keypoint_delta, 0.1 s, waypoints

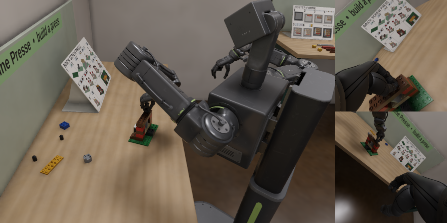R 321 535 1158, 0 100 0, -100 0 1, 40, tips 13 13 105, 20 65 105, 5 65 105, -9 34 55, -18 33 50. L -45 619 919, 0 100 0, 97 0 -25, 0, tips 11 -36 103, 19 -37 104, 6 -41 105, -8 -34 52, -17 -33 48. Base. Camera 737, 4 56 83, 100 -8 0

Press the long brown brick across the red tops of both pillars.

R498500501496501501505501500t500500500i501500500m500501501r500500499l501500499 L497512499499500500499500500t505475487i496511495m498514492r500500498l500500497 B500500500
